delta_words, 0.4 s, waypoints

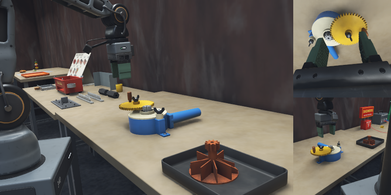R -92 93 897, 1 100 0, -41 0 91, 61. Base. Camera 279, -2 20 98, 100 8 0

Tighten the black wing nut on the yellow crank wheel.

R left 46 up 7 near 37 tipaway 0 open 33 B500500500
